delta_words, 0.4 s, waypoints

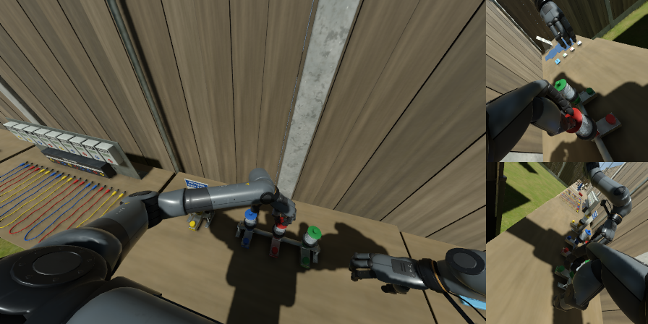R 371 578 108, 0 100 1, -90 0 44, 62, tips 16 7 124, 27 86 125, 6 86 124, -16 86 121. L 154 615 314, 1 100 -1, -96 1 27, 7, tips 17 -36 124, 24 -57 125, 6 -60 126, -13 -51 121. Base. Camera 814, 0 68 73, 100 0 0

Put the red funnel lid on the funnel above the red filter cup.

R away 2 open 1t500500500i500500500m500501500r500500500 L up 4 away 2 tipaway 0 close 7t501489496i500506498m500505498r500500500 B500500500
